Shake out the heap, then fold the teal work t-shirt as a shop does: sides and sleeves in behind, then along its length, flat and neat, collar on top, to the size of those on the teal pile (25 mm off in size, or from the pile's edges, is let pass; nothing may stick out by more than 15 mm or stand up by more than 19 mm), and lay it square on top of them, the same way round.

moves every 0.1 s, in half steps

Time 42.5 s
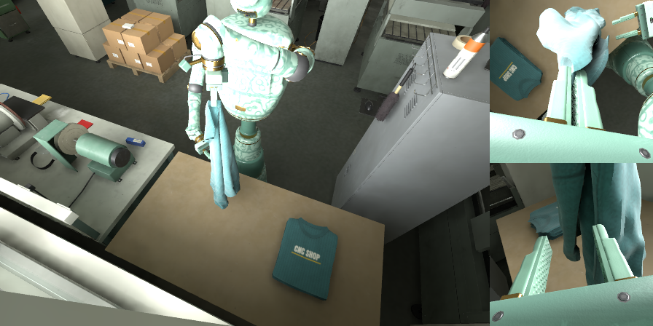C554 R469744433565512425425499434043e429714542 L475631407495599487486512598003e543607426

hold
hold
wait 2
R506500498
R511500494
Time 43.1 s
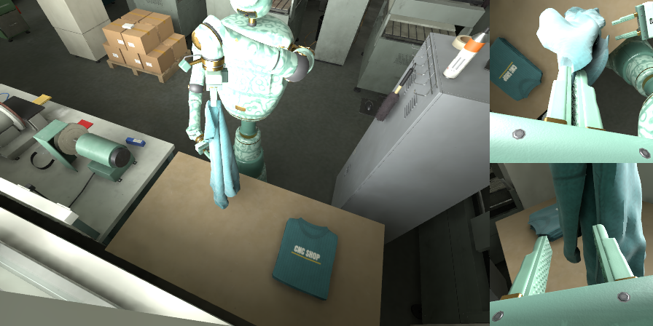C554 R470744432565511425424500435043e430714542 L475631407495599487486512598003e543607426

R518502485
R526504478
R531504472
R531504468
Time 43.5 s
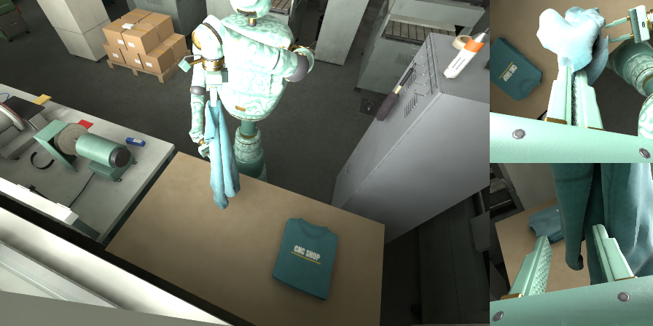C554 R474745429565511425425500434043e434715538 L475631407495599487486512598003e543607426

R529504467
R526504465
R524504466
R521504469
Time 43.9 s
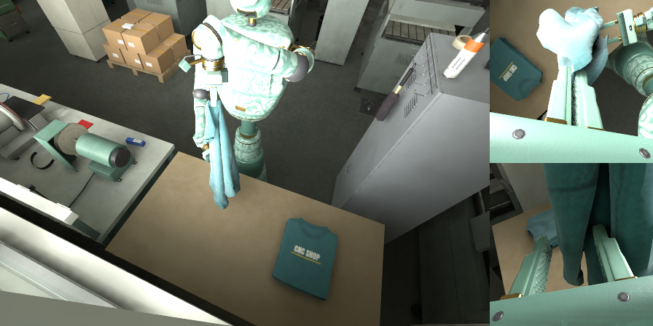C554 R481746420565511425425500434043e439716530 L475631407495599487486512598003e543607426

R514502478
R508500487
R502500495
hold
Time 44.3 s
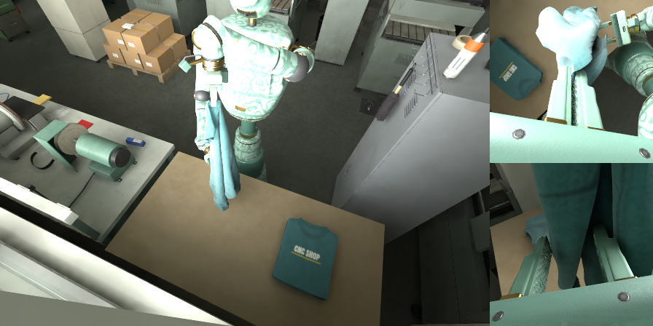C554 R483746417565511425425500434043e441715526 L475631406495599487486512598003e543607426

R500500500501500502481
R500500500
R500498500500500500500
hold
